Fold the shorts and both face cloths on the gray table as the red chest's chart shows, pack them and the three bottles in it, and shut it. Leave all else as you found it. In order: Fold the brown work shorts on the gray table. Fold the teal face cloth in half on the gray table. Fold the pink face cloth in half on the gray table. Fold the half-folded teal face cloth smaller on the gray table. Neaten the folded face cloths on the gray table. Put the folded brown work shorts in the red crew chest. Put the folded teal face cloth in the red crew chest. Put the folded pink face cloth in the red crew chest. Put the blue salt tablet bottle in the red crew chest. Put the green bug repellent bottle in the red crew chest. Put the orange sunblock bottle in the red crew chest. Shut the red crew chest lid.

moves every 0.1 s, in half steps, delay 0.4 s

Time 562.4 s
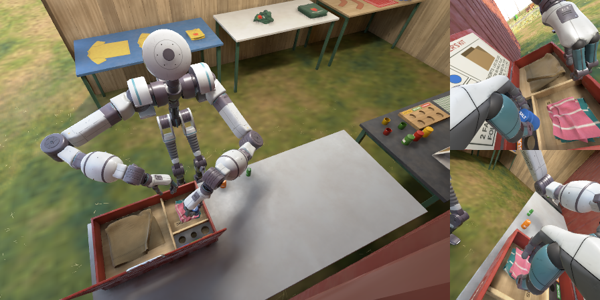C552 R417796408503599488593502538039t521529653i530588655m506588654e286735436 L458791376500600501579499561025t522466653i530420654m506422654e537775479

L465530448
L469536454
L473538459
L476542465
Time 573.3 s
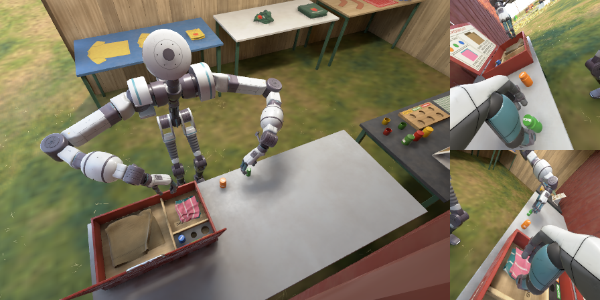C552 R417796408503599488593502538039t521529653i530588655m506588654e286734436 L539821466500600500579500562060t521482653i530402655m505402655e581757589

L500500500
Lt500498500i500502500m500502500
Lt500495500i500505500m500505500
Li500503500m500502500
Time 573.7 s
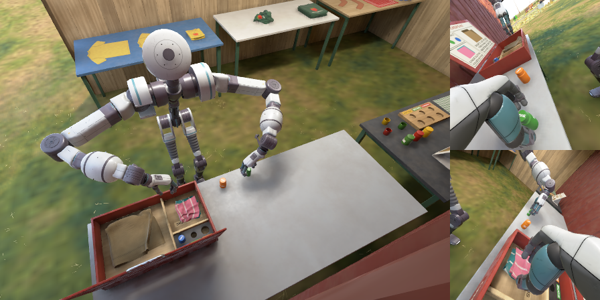C552 R417796408503599488593502538039t521529653i530588655m506588654e286734436 L539826466500600500579500562060t521482653i530402655m505402655e580758589

Lt500499500m500501500
Li500501500m500501500
Lt500496499i500504499m500503499
Lt500499500i500502500m500502500
Lt500496500i500504500m500504500
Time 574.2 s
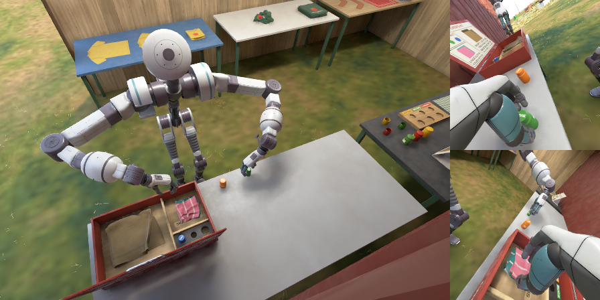C552 R417796408503599488593502538039t521529653i530588655m506588654e286735436 L539826466500600500579500562053t521479653i530405655m505405655e580759589

Lt500496500i500504500m500504500
Lt500496500m500504500
Lt500499500i500501500m500501500
Lt500494499i500504499m500502499
Lt500499500i500501500m500501500
Lt500497500i500502500m500501500
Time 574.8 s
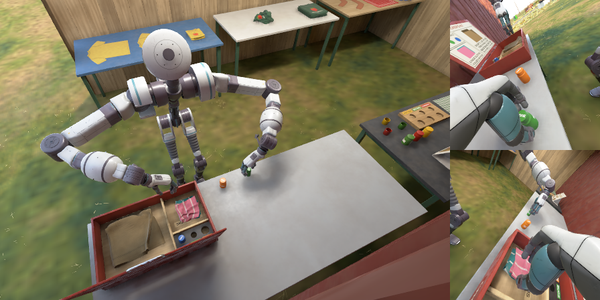C552 R417796408503599488593502538039t521529653i530588655m506588654e286735436 L539826466500600500579500562043t521474653i529411654m505410654e580759589

Lt500501501i500499501
Lt500497500i500503500m500504500
Lt500496500i500504500
Lt500499500i500501500m500501500
Lt500496499i500502500m501500500
Lt499500500i500501500m500501500
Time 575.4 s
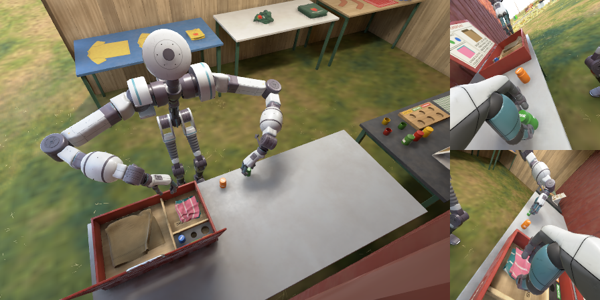C552 R417796408503599488593502538039t521529653i530588655m506588654e286735436 L539826466500600500579500562038t521471653i529413655m505412654e580758589

Lt500498500m500501500
Lt501494499i500504499m500502499
Lt500500501i500501500m500501500
Lt500498500i501503500m500504500
Lt500498501i501502501
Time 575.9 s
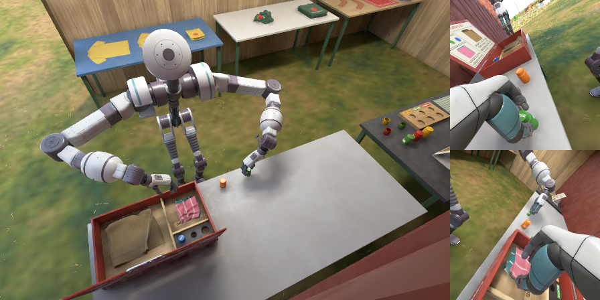C552 R417796408503599488593502538039t521529653i530588655m506588654e286735436 L539826466500600500579500562031t521467653i529417654m506416654e580758589

Lt500496500i500504500m500504500
Lt500496500i500504500m500504500
Lt500501500i499500500m500504501
Lt500497499i500501500m500499500
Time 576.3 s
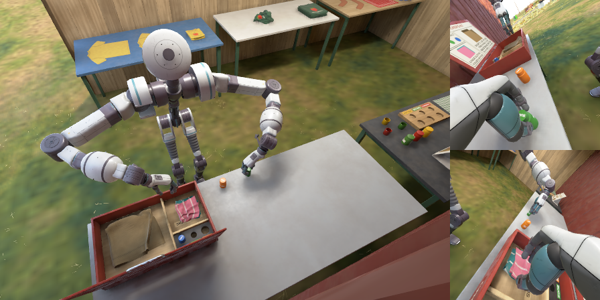C552 R417796408503599488593502538039t521529653i530588655m506588654e286735436 L539826466500600500579500562025t522464653i530420654m506419654e580759589

Lt501491498i500505499m500500499
Lt501488497i500507498m500501498
Lm500503499
hold
hold
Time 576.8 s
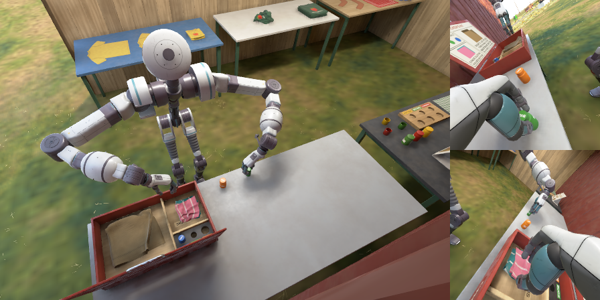C552 R417796408503599488593502538039t521529653i530588655m506588654e286734436 L539826466500600500579500562022t522464653i530421655m506421655e580758589

L498486499
L498470499
L498458496
L496456495
L492454491e506488490
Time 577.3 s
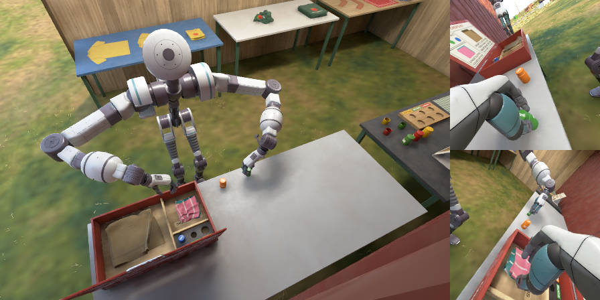C552 R417796408503599488593502538039t521529653i530588655m506588654e286735436 L539826466500600500579500562020t522461653i530422655m506421654e580758589

L490450485t500490498i500508498m500504499
L485450478t500488497
L479450472t501487496i500509497m501505498
L473454466
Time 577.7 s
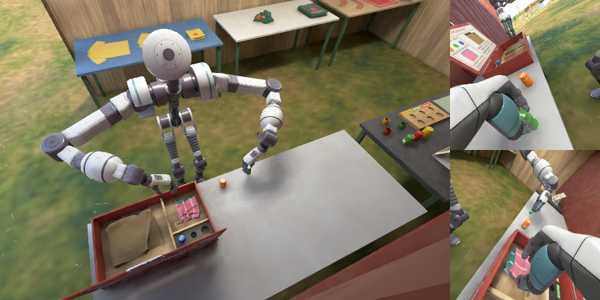C552 R417796408503599488593502538039t521529653i530588655m506588654e286735436 L539818465500600500579500562020t522461653i530422655m506421654e581756588

L469456461t501487496i499509497m501506498
L466460455
L462464450
L457468446
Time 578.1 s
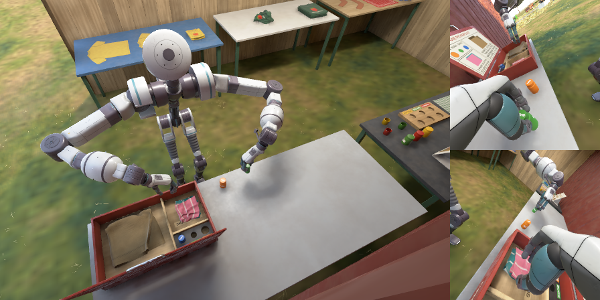C552 R417796408503599488593502538039t521529653i530588655m506588654e286735436 L536808461500600500579500562018t521461653i530423654m506421654e582757584

L456470445
L453472441
L452476440
L451480437
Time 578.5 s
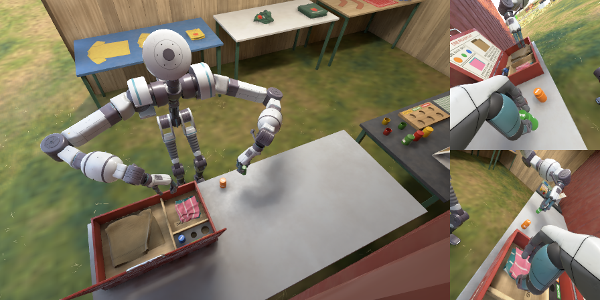C552 R417796408503599488593502538039t521529653i530588655m506588654e286735436 L527799450500600500579500562018t521461653i530423654m506421654e581765568

L450482434e483518417
L447484432
L447484432
L445488431
